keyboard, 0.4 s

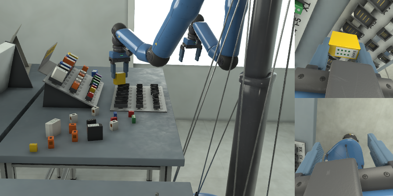R 251 445 1906, -9 98 18, 92 2 39, 94. L -123 486 1667, 0 100 -1, 90 0 44, 55. Base. Camera 588, 1 34 94, 100 -4 0

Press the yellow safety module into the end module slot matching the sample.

L> d10 f9 w88 e20 x10
